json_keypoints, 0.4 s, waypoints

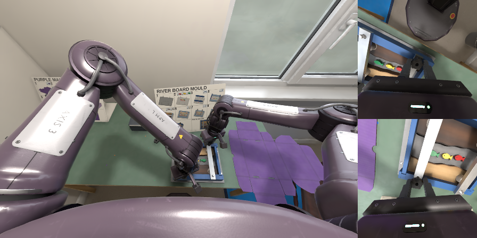R 435 -169 80, 0 0 -100, -33 94 0, 31. L 269 -26 81, 0 0 -100, -37 93 0, 31. Base. Head 0 52. Camera 131 -2 694, 61 0 -79, 0 -100 0
{"right": {"points": [435.5, -169.5, 199.7, 443.9, -193.2, 79.7, 426.9, -145.4, 79.8]}, "left": {"points": [269.4, -25.8, 200.6, 259.8, -2.0, 80.6, 278.8, -49.4, 80.5]}, "base": [0.0, 0.0, 0.000], "head": [0.001, 0.909]}

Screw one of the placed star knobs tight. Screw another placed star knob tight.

{"right": {"points": [435.7, -169.4, 199.9, 445.7, -198.7, 79.8, 425.2, -139.7, 79.9]}, "left": {"points": [269.5, -25.9, 201.0, 257.8, 4.0, 81.1, 280.8, -55.2, 80.9]}}
